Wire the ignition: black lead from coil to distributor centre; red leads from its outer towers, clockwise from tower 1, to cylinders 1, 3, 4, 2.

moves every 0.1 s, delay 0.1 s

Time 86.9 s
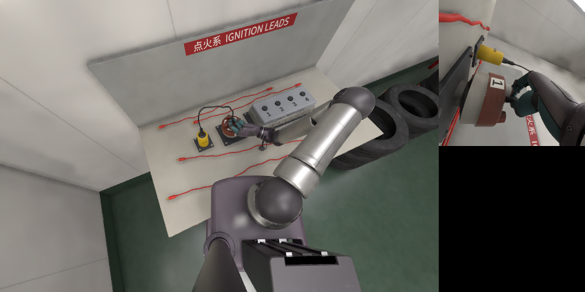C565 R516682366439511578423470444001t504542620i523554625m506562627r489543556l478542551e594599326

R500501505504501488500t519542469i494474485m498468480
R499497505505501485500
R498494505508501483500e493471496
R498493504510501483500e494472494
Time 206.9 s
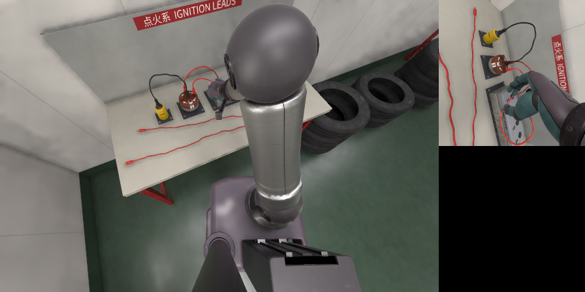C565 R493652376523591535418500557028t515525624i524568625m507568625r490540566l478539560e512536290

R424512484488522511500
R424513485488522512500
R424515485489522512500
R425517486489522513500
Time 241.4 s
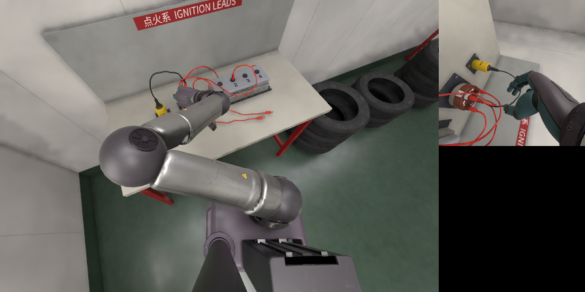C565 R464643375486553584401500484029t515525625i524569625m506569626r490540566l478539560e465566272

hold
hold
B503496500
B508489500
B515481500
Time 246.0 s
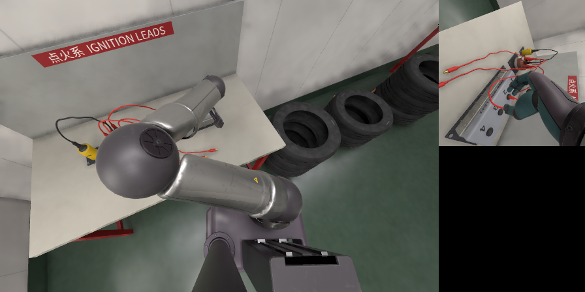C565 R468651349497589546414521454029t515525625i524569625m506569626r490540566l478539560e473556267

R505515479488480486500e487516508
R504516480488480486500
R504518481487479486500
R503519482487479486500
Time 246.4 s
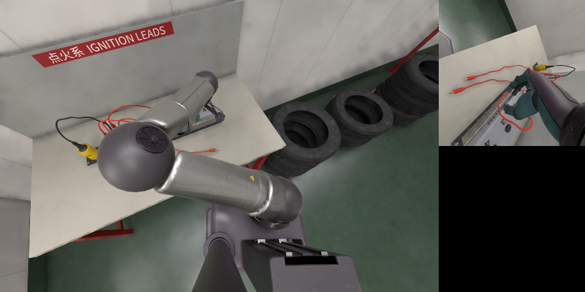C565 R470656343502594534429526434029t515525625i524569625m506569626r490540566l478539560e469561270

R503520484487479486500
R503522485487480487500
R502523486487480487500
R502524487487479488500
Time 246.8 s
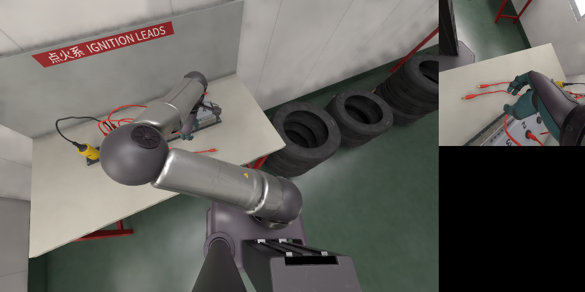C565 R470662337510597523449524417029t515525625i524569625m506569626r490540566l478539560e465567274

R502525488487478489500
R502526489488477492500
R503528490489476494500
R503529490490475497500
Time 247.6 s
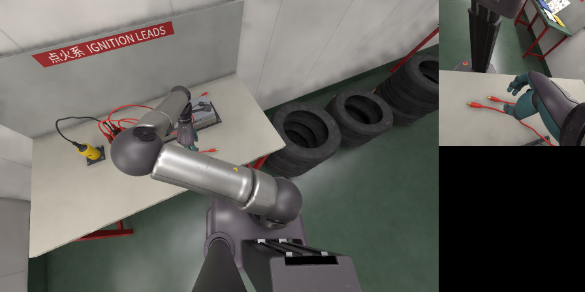C565 R472679331516598507498508400029t515525625i524569625m506569626r490540566l478539560e458583281

R502537490494481500500
R502532492496487500500
R502525493497492500500
R501516496
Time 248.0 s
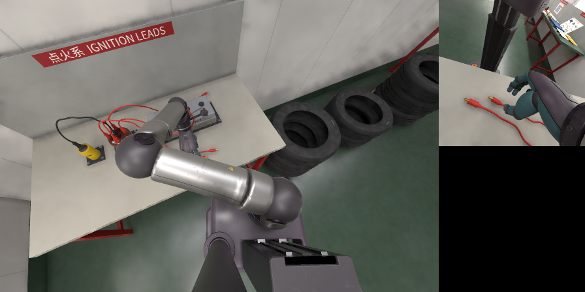C565 R472690328515599504517501401029t515525625i524569625m506569626r490540566l478539560e456590281

R501508497
hold
hold
hold
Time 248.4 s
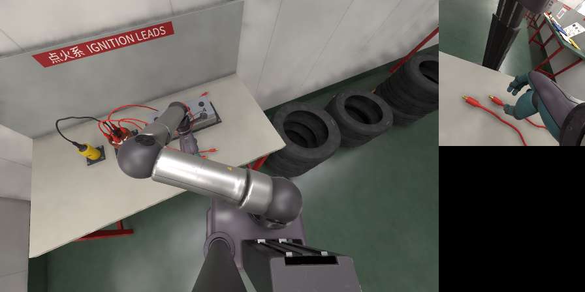C565 R472693328515599503519500402029t515525625i524569625m506569626r490540566l478539560e456592282

R503506499500501500500
R506513499500503500500
R510525499500504500500
R512533499500506500500
R511534499
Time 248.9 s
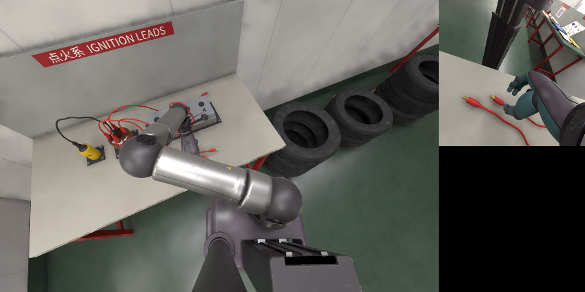C565 R474698327516599503516500401029t515525625i524569625m506569626r490540566l478539560e455595284

R508531499500504500500
R505522499
R503515499
R502508499
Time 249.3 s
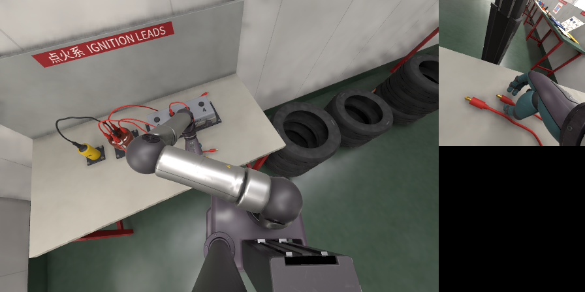C565 R476707327516599502512500401029t515525625i524569625m506569626r490540566l478539560e455601287

R502504499
hold
hold
Rt500506500i500496501m500496501
hold
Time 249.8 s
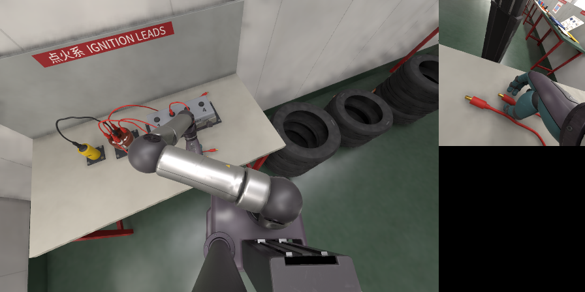C565 R476708327516599502512500401028t515525625i524569625m506568625r490540566l478539560e455601288

Rt500506500i500495500m500496500
Rt500505500i500493500m500495500
Rt500505500i500493500m500495500
Rt500505500i500494500
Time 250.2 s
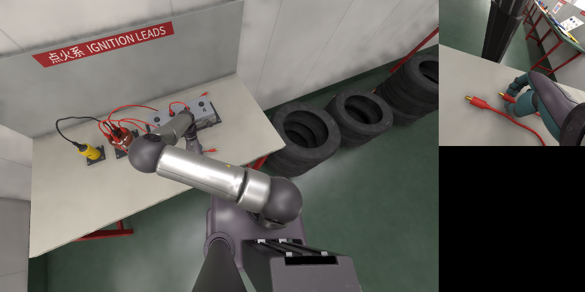C565 R476708327516599501512499401015t515532625i524562626m506563625r490540566l478539560e455601288

Rt500500499i499498499m500496500
Ri499499499m500498500
Rt501510497i499493498l501500499
Rt502517496i499491498m500497499r500500497l501500497
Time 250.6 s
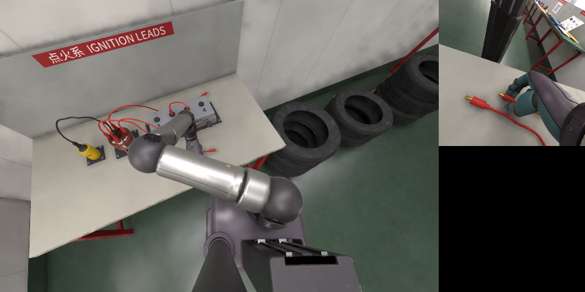C565 R476708327516599501512500401014t514531624i524560626m506560625r490540566l478539560e455601288

Rt502521494i498489497m500494498
Rm500493497r500500497l501500497
Ri498489496r500500497l501500497
hold
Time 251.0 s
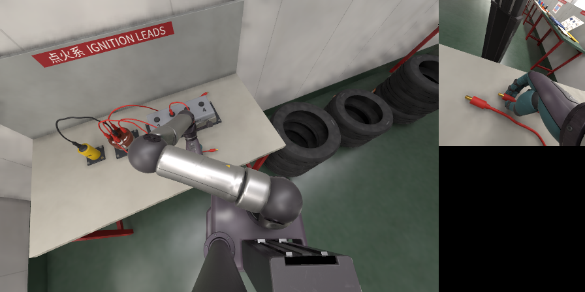C565 R476708327516599502512500401011t514534625i524559626m506560625r490540562l479539556e455601288

R501498499r500500497l500500498
R501494499t503519493r500500497l500500498
R501484499
R501474499
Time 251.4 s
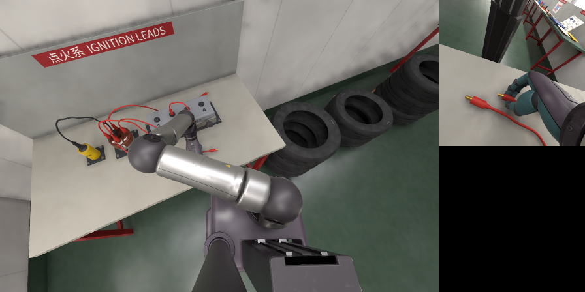C565 R476708327516599502512500401010t514534625i525559626m507560625r491540559l479539553e455600287

R501469499r499501498l500501499
R501470499
R501478499
Rr500502499l500501499
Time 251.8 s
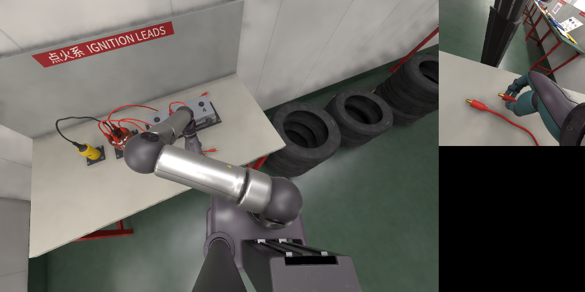C565 R476699327516599502512500401010t514534625i525559626m507560625r490541557l479540552e456594285

hold
hold
hold
hold
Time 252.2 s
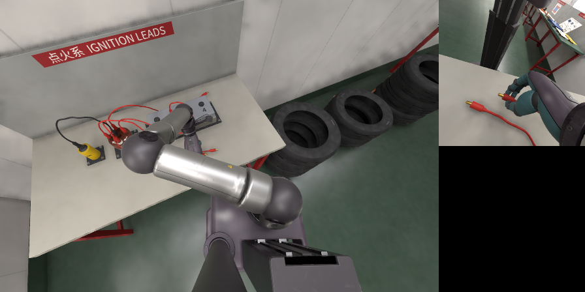C565 R476697327516599502512500401010t514534625i525559626m507560625r490542556l478541551e456593285

R500496498500501502500
R499492497500502505500
R496484495500505509500e505483498
R494477493501508512500t504519493m499492496r500501499l500501500
R492470492502511516500
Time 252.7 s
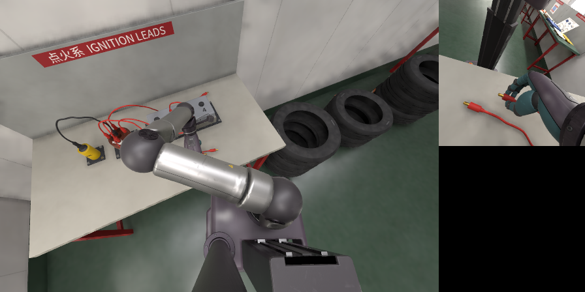C565 R475694326509600501508501400010t514534624i525559626m507560625r490543556l478541551e457589284

R490465490503513519500
R488462490504514521500
R487462490506514522500
R486463492508514522500
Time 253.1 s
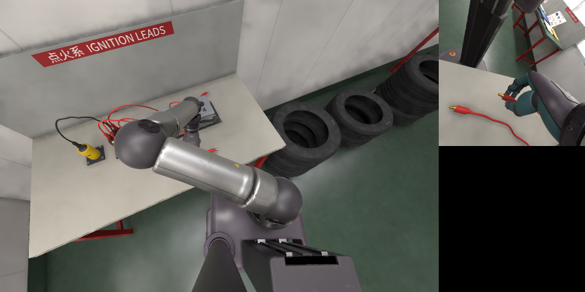C565 R470683324489599505494505400010t514534624i525559626m506560625r490543556l478542551e462575282

R484465493510514522500
R483467496511513521500e522460480
R481469498512513520500
R479471502513513520500
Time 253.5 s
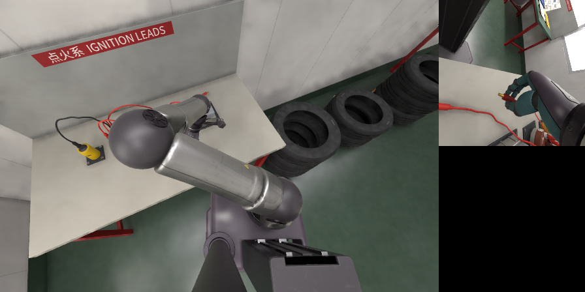C565 R464673323469593519478512403010t514534624i525559626m506560625r490543556l478542551e469562277

R477474506513513520500
R475477510514513520500
R473480514513513520500
R470483518513513521500
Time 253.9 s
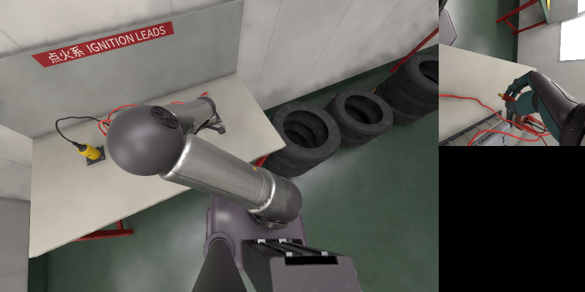C565 R456665326455582536462519409010t514534624i525559626m506560625r490543556l478542551e475554273

R469486522513512521500e503497501
R468489525512512522500t505519494e497504506
R468492528511512522500
R468496529510513523500
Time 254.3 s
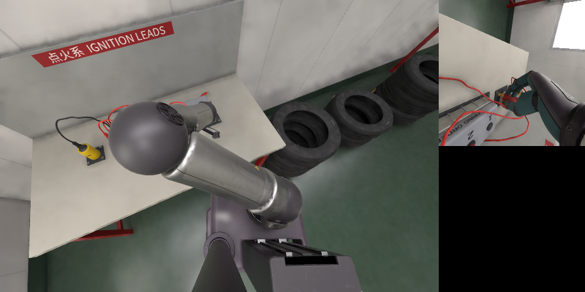C565 R445661334444565552447520418010t515534625i525559626m506560625r490543556l478542551e476554274

R469499531510513523500
R471502531510513523500
R472504531510513523500
R473507531509513523500
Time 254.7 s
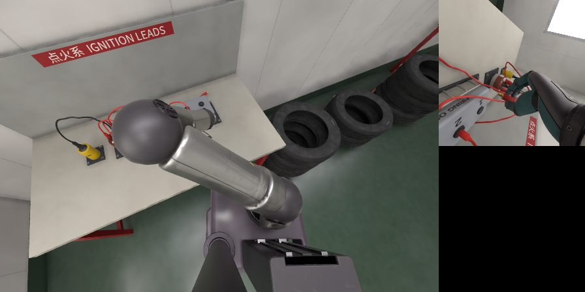C565 R435661344439545565433513427010t515534625i525559626m506560624r490543556l478542551e471560280

R474509531509513523500
R475512533509512522500e479544526
R475516535509512521500
R475519538507509519500
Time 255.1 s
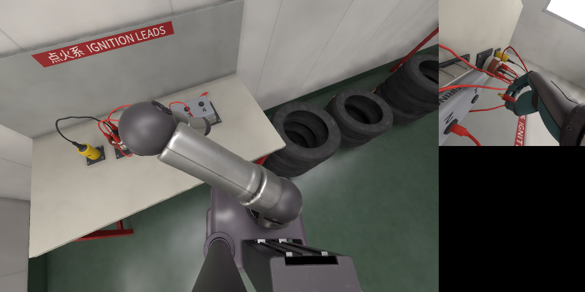C565 R427663354440525576422502437010t515534625i525559626m506560624r490543556l478542551e466572288

R475521540505507517500
R478520539503504513500
R481517533
R486513524500501505500
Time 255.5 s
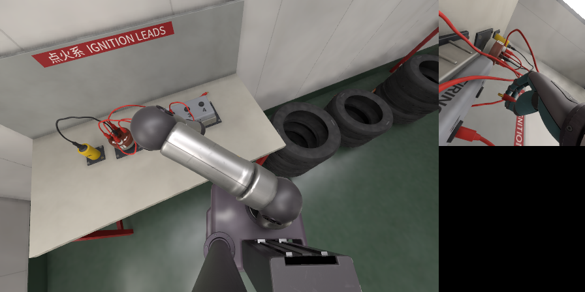C565 R420669366442513580419493442010t515534625i525559626m506560624r490543556l478542551e463586297

R491508516
hold
hold
hold
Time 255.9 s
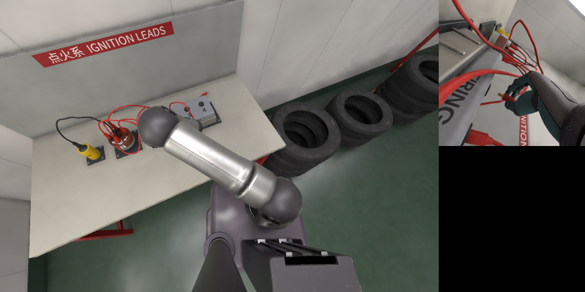C565 R417672371442512580419491442010t515534625i525559626m506560624r490543556l478542551e463590300

hold
R501501499
R501503499
R501506499501500499500
R501508499
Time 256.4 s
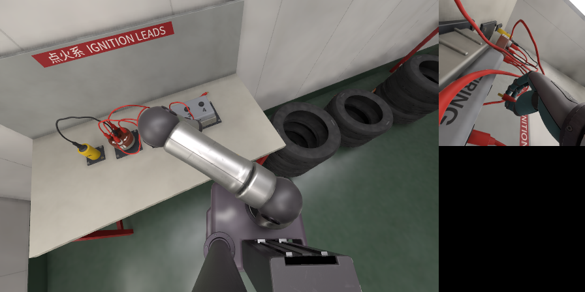C565 R417673371442512580419491442010t515534625i525559626m506560624r490543556l478542551e463590301

R501510499
R501510499500501499500
R502510499500501499500t502520493i497489496m500494498
R502510499
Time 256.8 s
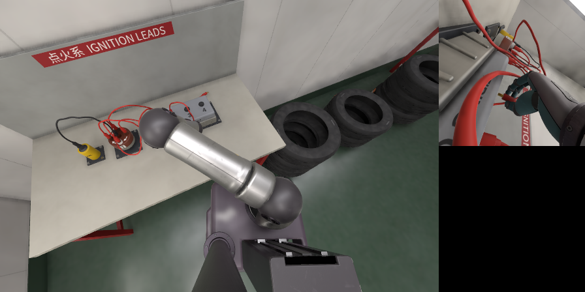C565 R417676371442512581418492443010t515534625i524559626m506560624r490543556l478542551e463593301

R501509499
R501508499
R501506499
R501505499
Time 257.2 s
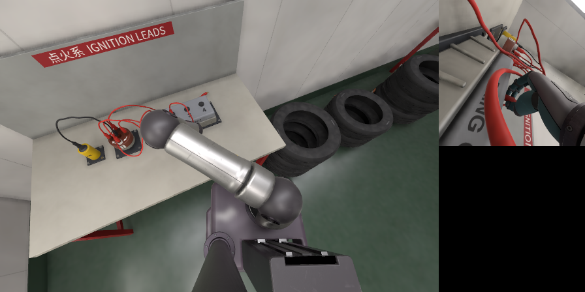C565 R417678371442512581418493443010t513534625i524558626m507561625r490543556l478542551e462595302

hold
hold
R502504500
hold
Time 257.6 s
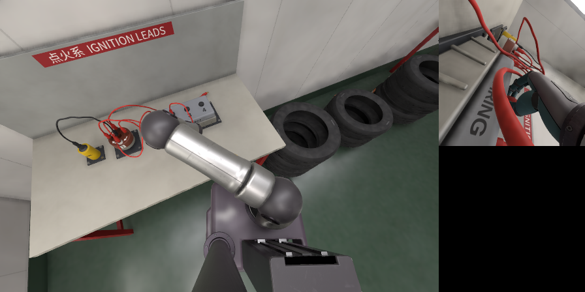C565 R417679371442512581418492443010t511535624i524558626m507561625r490543556l478542551e462595302

hold
R503500500
R503497500
R504496499
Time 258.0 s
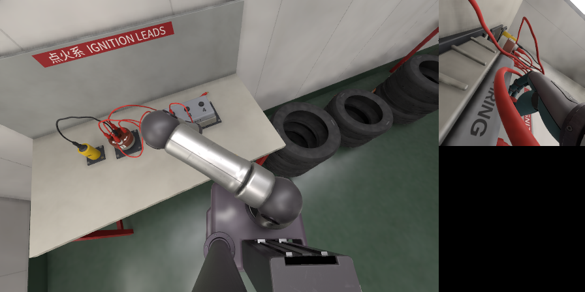C565 R417678371442512581418492443010t511535624i523558626m507561625r490543556l478542551e462595302

R504496499
R504499498
R503502498
R502504498
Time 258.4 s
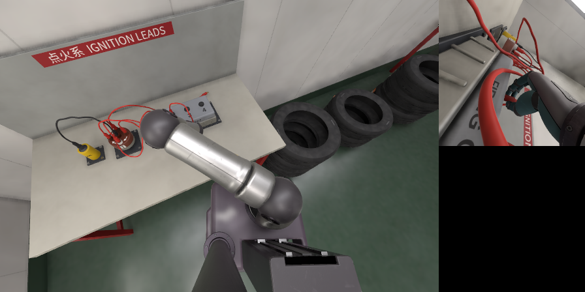C565 R418678370442513581418493443010t512534624i524558626m507561625r490543556l478542551e462594302

R501505499
hold
hold
hold
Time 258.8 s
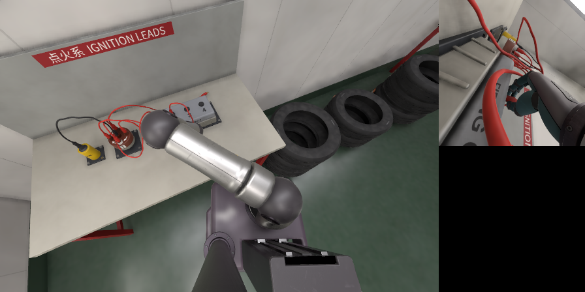C565 R417679371442512581418492443010t510535624i523558626m507562625r490543556l478542551e462595302

hold
hold
hold
R502499500
R502494500
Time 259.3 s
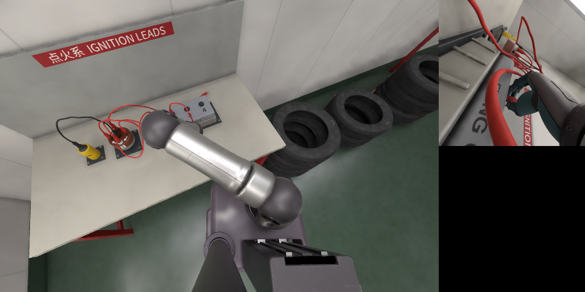C565 R417679371442512581418492443010t510535624i523558626m507562625r490543556l478542551e462595302

R502487500499500499500
R501480500
R500478500
R500480499
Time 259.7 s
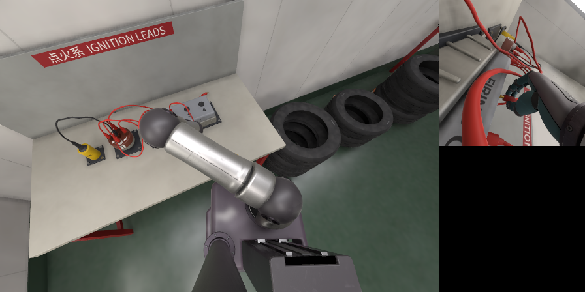C565 R418675371442513581418493443010t511535624i524558626m507562625r490543556l478542551e463591301

R500487499500500499500
hold
hold
hold
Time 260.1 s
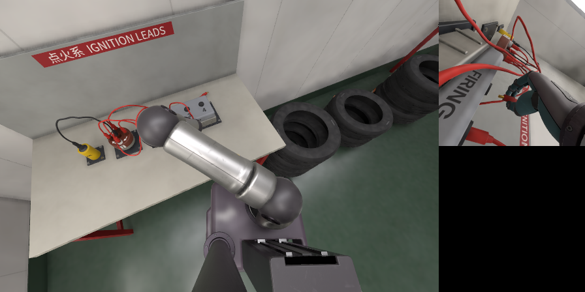C565 R418672371442514581418494443010t511535624i524558626m507562625r490543556l478542551e463588300

hold
R502500499499500502500
R502502499498500503500
R502506499497500504500
R502509499496500505500e499513506
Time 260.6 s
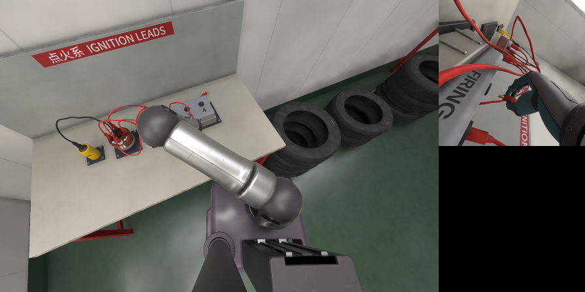C565 R418672371442514580418492443010t511535624i524558626m507562625r490543556l478542551e464589301

R502511498495500506500
R502511498494500507500
R502511499495500507500
R502510499495500506500
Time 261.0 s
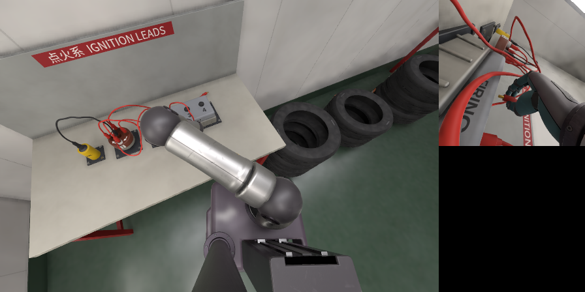C565 R418675370441514580419484443010t511535624i524558626m507562625r490543556l478542551e464593303

R501510499
R501508499
R501507499
R501505499
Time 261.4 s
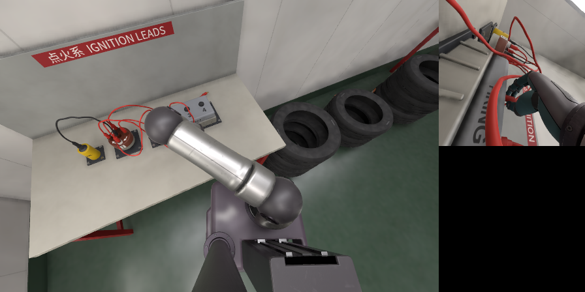C565 R418678370441515579420479444010t511535624i524558626m507562625r490543556l478542551e464596305

hold
hold
hold
hold
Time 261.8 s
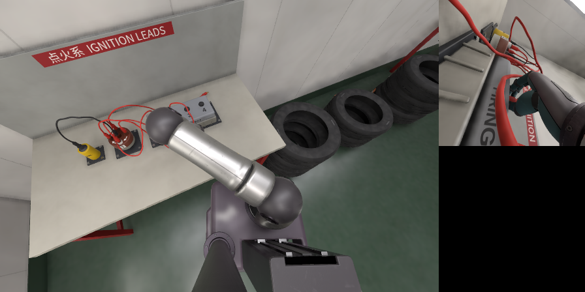C565 R418679371441514579420478444010t511535624i524558626m507562625r490543556l478542551e464597306

R501503500496501500500t508533485i497483493m499485493r500499501
R501505500493501500500t511548469i495473486m498476486l501499501
R502507500491501501500t514554460i494469483m497472483
R503509500492500503500r499501500
R504510500493500505500i494469482m498471482l500501499
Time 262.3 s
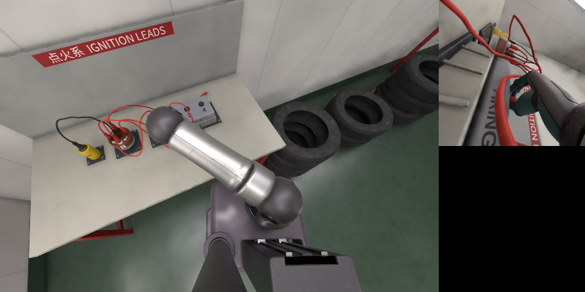C565 R418680371441519579420474446007t509537623i523557626m507562625r490542557l478541552e465597307

R504510500494500506500t516553460m497470482
R504512500495501506500i493469482r500500499
R504512499495501505500
R504513499496501503500
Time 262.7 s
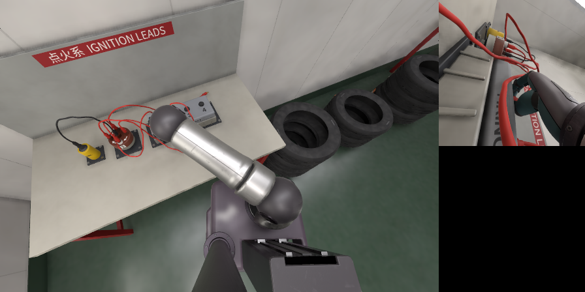C565 R417682371439518577422465447006t506539622i524556625m507563626r490543556l478542551e466600310

R505513500
hold
R505512500
hold
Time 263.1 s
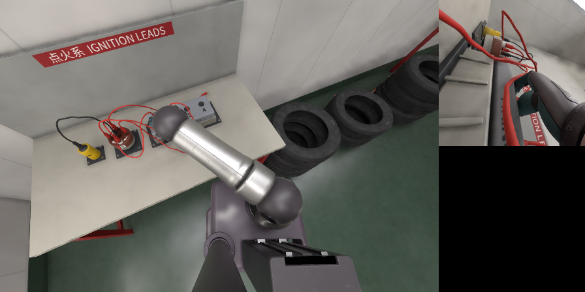C565 R417682371439518577424461448004t504540622i524554625m507564626r490543556l478542551e466601311

hold
hold
R503502500499501499500
R501494499500500500500
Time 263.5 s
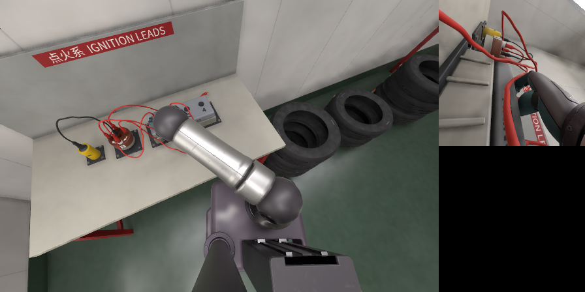C565 R417683370439518577424461448003t503540621i524554625m507564626r490543556l478542551e466601311

R501493499
Rt520551462i492472484m497467481
hold
hold
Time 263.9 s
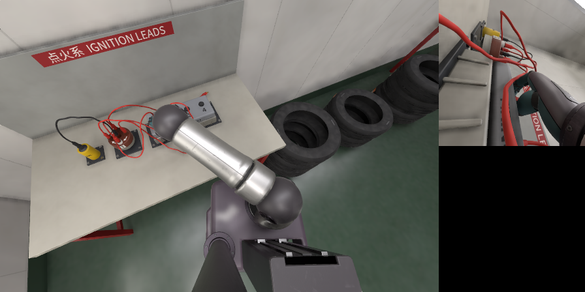C565 R418682370439518577424461448004t504539622i524553625m507563626r490543556l478542551e467600310

Rt520553461m497467480
hold
hold
R502497500
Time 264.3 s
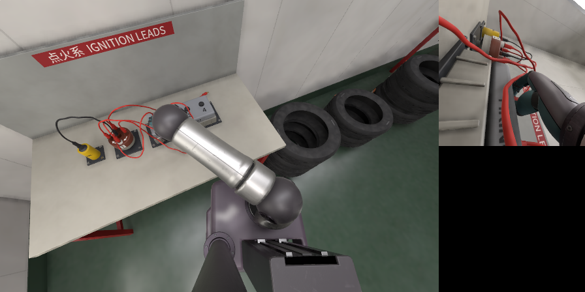C565 R418681369438518577424461448004t504539622i524552625m507563627r490543556l478542551e467600310

Rt520552463m497467480
R502498500500500501500t516542476i495482490m498475486r500499502l500499501
R501499500t512513496i498500498m499492495r500499504l501499503
Rt510489502i501513500m499504498r500497507l501498507
R500500499t511486502i501515501m500505499r500498508l501499504
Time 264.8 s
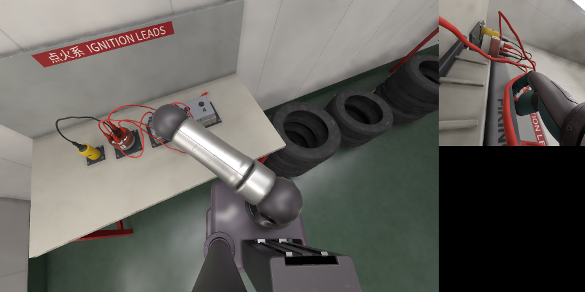C565 R418681370438518577424460448007t505538623i523556625m506564626r490542559l478541553e467600310

Rt512486501i500515501m500505499
R500501498500500499500t506491500i500506500r500500502l500500502
R501499499502500497500t501498500m500501500r500500501
R501498499505500494500t498501500i500498500
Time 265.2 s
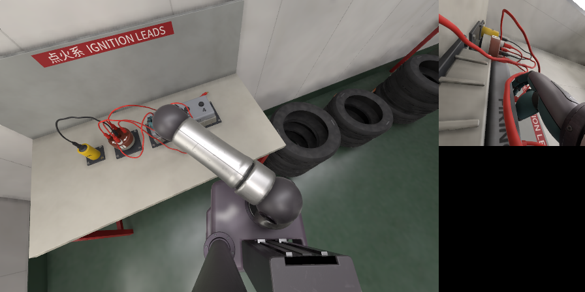C565 R417681370438518577424460448031t517523624i524570625m506569625r490540565l478540557e466600310

R501497500510500489500m500499500l500500501
R500496500513500486500t499502500m500499500
R500495500516500483500
R500495500516500482500l501499501
